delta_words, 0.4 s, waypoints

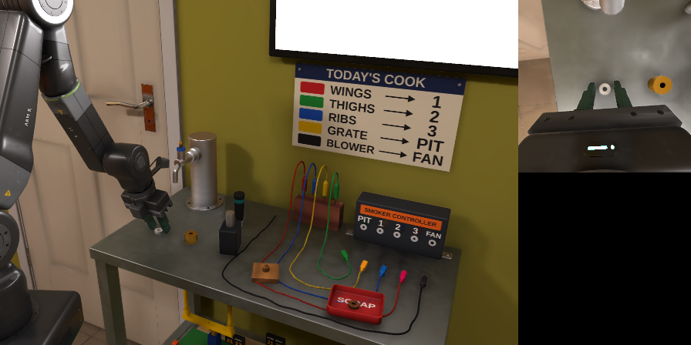R -246 580 1035, 18 92 34, 89 0 -45, 34. Camera 596, 1 38 92, 100 -1 0

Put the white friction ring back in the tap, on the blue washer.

R up 1 away 1 tipaway 0 close 15
